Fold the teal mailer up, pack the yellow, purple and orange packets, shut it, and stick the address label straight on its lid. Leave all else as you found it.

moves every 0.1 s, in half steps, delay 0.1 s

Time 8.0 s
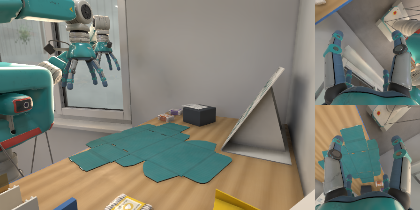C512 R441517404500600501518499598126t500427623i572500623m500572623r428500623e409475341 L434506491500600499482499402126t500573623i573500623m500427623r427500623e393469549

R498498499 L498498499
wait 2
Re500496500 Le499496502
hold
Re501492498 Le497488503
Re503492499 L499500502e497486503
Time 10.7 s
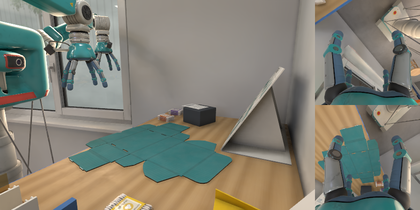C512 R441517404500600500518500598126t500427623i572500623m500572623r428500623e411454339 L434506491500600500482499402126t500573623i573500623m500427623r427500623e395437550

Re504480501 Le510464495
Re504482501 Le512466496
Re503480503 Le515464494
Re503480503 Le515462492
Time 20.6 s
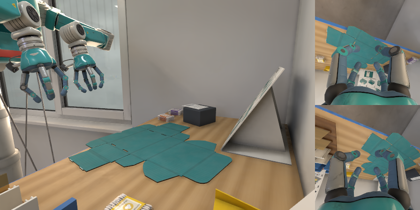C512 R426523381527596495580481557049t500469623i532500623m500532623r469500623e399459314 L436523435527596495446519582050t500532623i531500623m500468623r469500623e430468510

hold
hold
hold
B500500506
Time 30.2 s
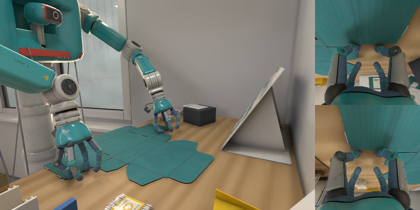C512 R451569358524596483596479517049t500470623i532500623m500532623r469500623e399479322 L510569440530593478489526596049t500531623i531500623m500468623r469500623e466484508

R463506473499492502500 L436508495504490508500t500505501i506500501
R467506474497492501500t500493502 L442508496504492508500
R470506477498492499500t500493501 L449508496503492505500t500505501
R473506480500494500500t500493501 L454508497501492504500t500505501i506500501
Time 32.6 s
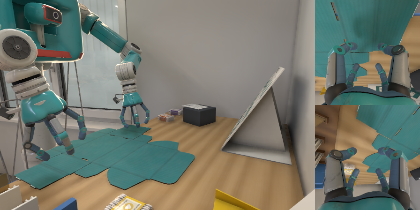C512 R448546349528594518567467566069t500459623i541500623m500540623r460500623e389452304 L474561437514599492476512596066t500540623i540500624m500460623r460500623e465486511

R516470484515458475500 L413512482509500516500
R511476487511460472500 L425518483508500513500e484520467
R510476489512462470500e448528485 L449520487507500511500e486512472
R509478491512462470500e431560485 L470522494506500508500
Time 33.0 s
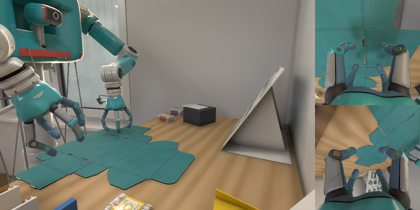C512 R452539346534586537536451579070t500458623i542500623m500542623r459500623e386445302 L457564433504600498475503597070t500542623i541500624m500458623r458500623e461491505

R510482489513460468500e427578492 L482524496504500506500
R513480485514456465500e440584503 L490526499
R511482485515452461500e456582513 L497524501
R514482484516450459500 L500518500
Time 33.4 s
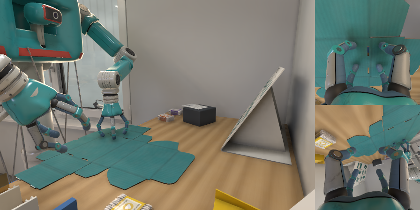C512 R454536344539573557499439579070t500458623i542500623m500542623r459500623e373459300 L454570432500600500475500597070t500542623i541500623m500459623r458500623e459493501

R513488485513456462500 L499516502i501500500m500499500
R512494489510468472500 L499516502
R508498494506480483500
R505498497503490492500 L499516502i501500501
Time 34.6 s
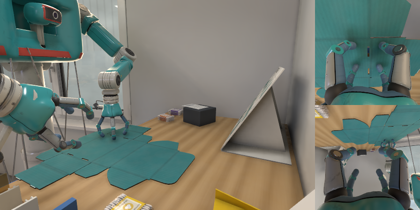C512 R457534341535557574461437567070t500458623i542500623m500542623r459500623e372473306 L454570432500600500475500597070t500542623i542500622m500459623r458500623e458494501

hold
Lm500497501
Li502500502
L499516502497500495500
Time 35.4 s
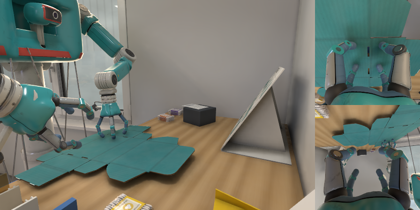C512 R457534341535557574461437567070t500458623i542500623m500542623r459500623e373474306 L454570433510599493476509597071t500542623i541500623m500458623r458500623e458494504

L494512504475498456500r499500501
L494510504473500453500
R503500499 L494510504473500453500i504500502
R517504499 L497510503476500458500i505500502m500499500e462530519
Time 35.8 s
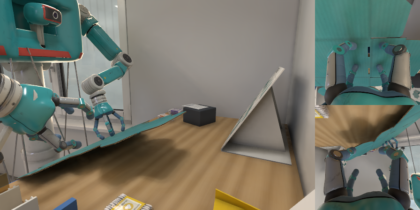C512 R457534341535557574461437567070t500458623i542500623m500542623r459500623e373474306 L452570433540588476482533593073t500542623i540500623m500456624r457500623e453499511

R536510499 L499510502479500463500i506500502e467524510
R564516505 L502510501484500472500m500501499r501500500
R587522510 L504508499489500482500i508500501m500502499
R590520520497500501500 Lr502500500
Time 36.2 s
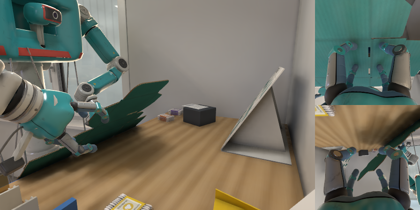C512 R466536342535557575460437567070t500458623i542500623m500542623r459500623e380476309 L451570434559573464492549587072t500542623i539500624m500457624r456500623e446504515

R583516530 Li509500501
R569510540e576500551 L509506497501498498500i510500501r503500500
R559504549
R553498562498500499500 Li510500501r503500500
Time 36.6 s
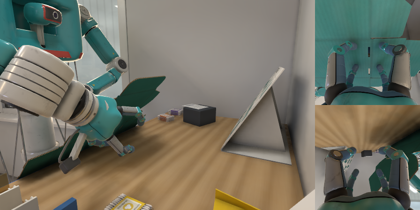C512 R483540349534558574461437567070t500458623i542500623m500542623r459500623e399479322 L451570434561571464493550586071t500542623i540500623m500458623r457500623e445505515

R547498575 L508506496i510500501
R535498566 Li511500501
R520500547 Lr503500501
R509500524 Li511500501r504500501
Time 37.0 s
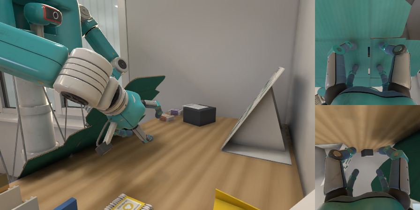C512 R491540363534558574461437567070t500458623i542500623m500542623r459500623e407479330 L451570434561571464493550586071t500542623i540500623m500458623r457500623e445505515

Li512500501
hold
Li513500500r504500500
R500498500
R502492513 Lr504500500
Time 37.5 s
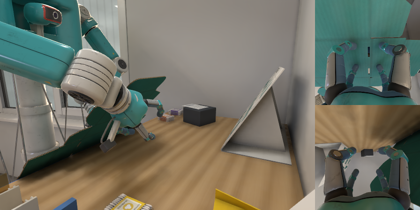C512 R492540365534558574461437567070t500458623i542500623m500542623r459500623e408480331 L451570434561571464493550586071t500542623i541500623m500458623r457500623e445505515

R501486528 Li512500501
R501486528 L508506496501500503500
R502490520 L508504496503500505500i509500501
R504496508502498501500 L508504496505500510500
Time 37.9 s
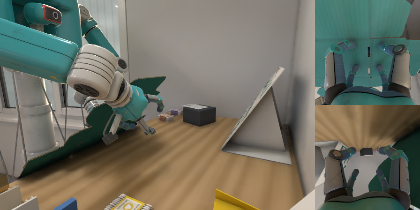C512 R492537370534558574461438568070t500458623i542500623m500542623r459500623e407479330 L451570434560572465492549587071t500542623i544500623m500458623r457500623e445505515

R506498500 L508504496508500513500i508500501r504500500
R508500496 L510504495511500518500i507500501
R506502496501500503500 L510504495512500521500i506500501
R506504496m500501500 L510504495513500523500i505500501
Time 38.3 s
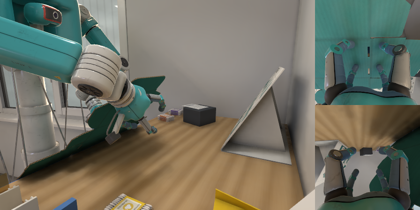C512 R493538370533558575460437567070t500458623i542500623m500541623r459500623e408479332 L452570434552580469487542590071t500542623i546500623m500458623r458500623e447503514

R505506497499498502500 L510506495515500524500i504500501
R505506497499498504500 L510506495515500524500i503500501r504500501
R503506497499498504500 L510508495515500524500i502500501
R502506501499498504500 L512510496516498527500i501500501m500500501e523482476
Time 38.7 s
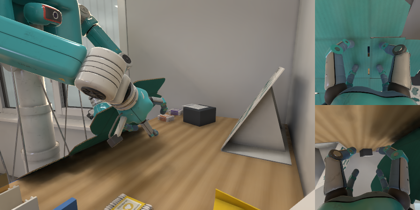C512 R494539370531559575461436566070t500458623i542500623m500541623r459500623e411479335 L452570433537590478481531593071t500542623i547500624m500458623r458500623e452500512

R499504502501498504500 L512512496518498529500i500500501e522480472
R497504503501498504500m500502500 L511514497520500530500i499500500
R493506502498498506500 L511516497520500530500i498500500
R491508503497498508500 L511516497521498532500i497500500
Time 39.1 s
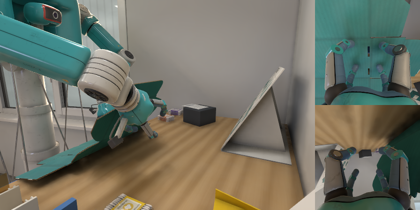C512 R493540370528559575462435566070t500458623i542500623m500542623r459500623e413479338 L453570433518598489477515596071t500542623i547500624m500458623r458500623e456496507

R487504506496498505500 L509518499519498532500i496500500
R480484516494496506500e482486460 L506518500514498522500
R468460527492496510500e472470438 Li495500500r505500501
R461448533490498511500e474460439 Li494500500
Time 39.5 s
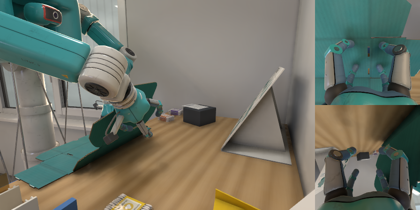C512 R490539373524564573464436567071t500458623i542500623m500542623r459500623e411478334 L454570432500600499475501597071t500542623i547500623m500458623r458500623e459493501

R456462538489496515500e489462458 Li493500500
R454486544489492521500e506466483 Li492500500
R455526546487486532500e527490522 Li491500501
R461558546485484539500e542510556 Li490500501
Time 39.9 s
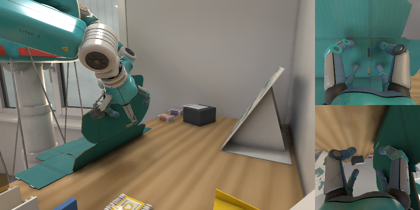C512 R480534381512572568470437572071t500458623i542500623m500543623r459500623e409470325 L454570432500600499475501597071t500542623i546500623m500458623r458500623e459493501

R469574549481486538500e550516578
R479578550473488531500 Li489500500
R490572556463490523500m500499500 Li488500500
R496568562454492516500 Li487500500
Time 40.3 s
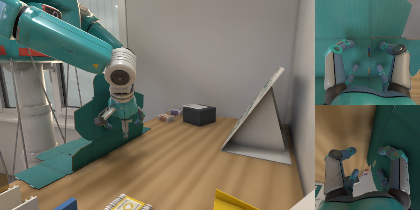C512 R473550391485582555478443579072t500458623i541500623m500543623r459500623e418472340 L454570432500600499475501597071t500542623i546500623m500458623r458500623e459493501

R501552568454492510500i502500500 Li487500500
R502536568458494507500 Li486500500m500499501
R494520555470498502500 Li486500500
R485510539482500498500 Li485500500
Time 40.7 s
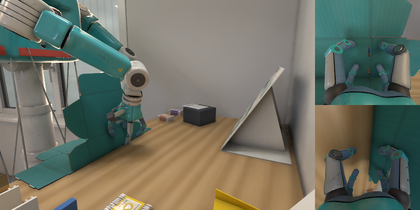C512 R473560404476593526477468592071t500458623i541500623m500542623r459500623e426474366 L454570432500600499475501597071t500542623i545500623m500458623r458500623e459493501

R480508521491500497500
R482508515i504500500 Li485500499m500498500
R487506513
hold
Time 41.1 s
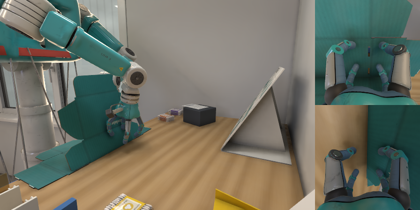C512 R470562407478595520476475594070t500458623i540500622m500541623r459500623e427473368 L454570432499600499475501597070t500542623i543500623m500459624r458500623e459493501

Ri506500501
Rm500502500 Li493500500
Ri507500501 Li497500500
R498502506503500499500m500503501 Li499500501
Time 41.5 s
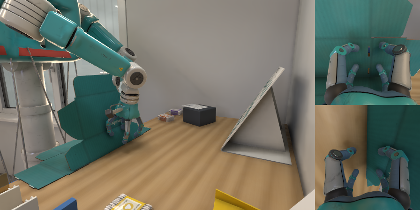C512 R470562407478595520476475594069t500458623i539500622m500541623r459500623e427473368 L454570432500600500475501597071t500542623i533500622m500458623r458500623e459493501

R504500501505502497500i508500501 Li501500501r504500501
R506496487508502496500 Li503500501m500498500
R506492470512502496500i508500501 Lt500499500i505500501
R496486437525504496500m500502500e484494408 Li506500501
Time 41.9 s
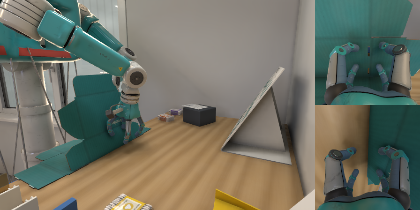C512 R471561405479595523476473593071t500458623i541500623m500543624r459500623e427473367 L454570432500600499475501597071t500542623i534500622m500458623r459500623e459493501

R484478408540506494500i507500501m500500499e460500367 Li507500502
R481476394547506491500e440512364 Li508500502m500498501r502500501
R481478394546508488500i503500501m500499500e431518384 Li510500502
R482478397543508485500m500499500e429520409 Li511500502r501500501
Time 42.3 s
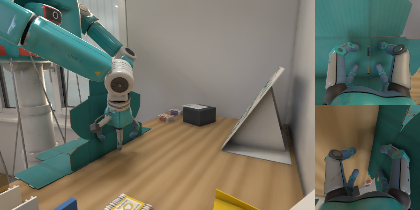C512 R468557387485586549477449583072t500458623i546500624m500543623r459500623e419474343 L454570432501600500475500597071t500542623i535500622m500458623r460500623e459493501

R482478397539510485500i501500500e431520428 Li512500502
R477472393523520495500i499500499e435500430 Li514500502m500499501r500500501
R471462391506534508500i496500499e437476422 Lt500500501i515500502
R467452392496540518500i496500499e432456420 Li516500502
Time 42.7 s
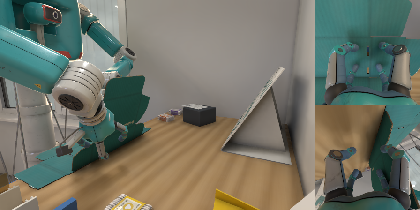C512 R464551365498574567483434573071t500458623i546500624m500542623r459500623e405476325 L454570432501600499475501597071t500542623i536500622m500458623r460500623e459493501

R461450396495544521500e434450427 Li517500502r499500501
R463460422493544521500i498500500e442448440 Li517500501
R465472454493546521500 Li517500501r498500500
R470486484488550523500
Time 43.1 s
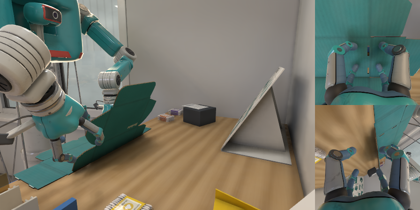C512 R457542345508578562517437576071t500458623i543500623m500542623r459500623e391466309 L454570432500600500475500597071t500542624i540500623m500458623r460500623e459493501

R473498499485554527500 Li515500500r497500500
R472506508483556526500 Lm500499500
R472512509483558526500 Lt500500499
R468520513483558526500 Lr496500500
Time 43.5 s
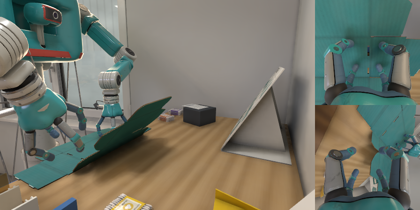C512 R451543345516586548557452567071t500458623i542500623m500542623r459500623e385457304 L454570432500600500475500597071t500542624i549500623m500458623r460500623e459493501

R467526516483558526500e528464505 Li505500501r496500501
R466534520483556526500 Lt500499500i505500501m500501501r498500501
R467540523484554524500 Lt500493499i491500500m500509499r507500499
R472538520487544521500 Lt500488498i482500499m500517497r516500497
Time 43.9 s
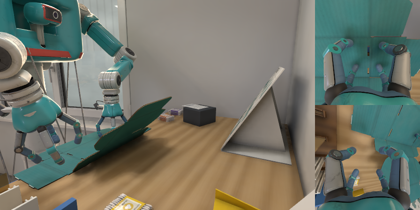C512 R444549348515594529587473542071t500458623i542500623m500542623r459500623e390449304 L454570432500600499475501597071t500542623i550500623m500458623r459500623e459493501

R482530515491532514500 Lt500485497i477500497m500522495r520500495
R489518507495518509500 Lt500494499i481500498m500511498r512500498
Lt500511502i497500501m500486503r488500503
Lt500514503i504500503m500478505r479500505
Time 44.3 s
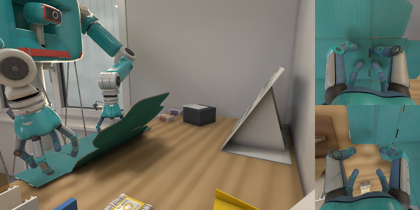C512 R440555351512597521595483525071t500458623i542500623m500542623r459500623e394452307 L453571432499600499475501597041t500529620i536500621m500475619r474500619e458494501

Lt500516503i508500503m500476504r477500504
R502498501500502500500 Lt500514502i509500502m500479501r480500502
Lt500511501i510500502m500482500r483500501
R499502502 Lt500509501i510500502m500486500r486500501
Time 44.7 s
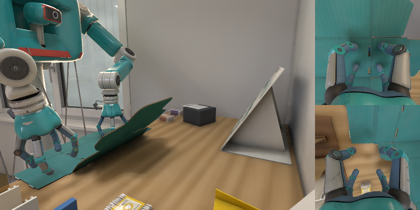C512 R440555351512597521595483524071t500458623i542500623m500542623r459500623e394452307 L454570432500600499475501597072t500542623i537500622m500456623r458500623e458493501

R502518501503500499500 Li511500502
R506534500505500497500 Li512500502m500498501
R510546501508500496500 Lt500504501i513500502m500508501r491500501
R516546508508500494500 Li514500502m500511500r492500501
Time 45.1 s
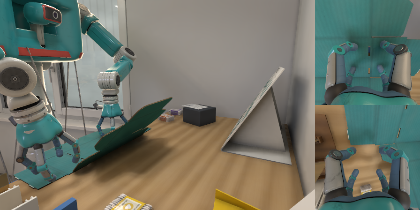C512 R441560351513596523595481524071t500458623i542500623m500542623r459500623e394455308 L454570432500600500475500597087t500546623i538500622m500446623r454500623e458493500

R523530525 Lt500501501i514500502m500513500r494500501
R525508540503502499500e528516522 Li514500501m500512499
R513498544 Lt500499500i515500501m500509499r496500501
R494498544500500500500 Lr497500501
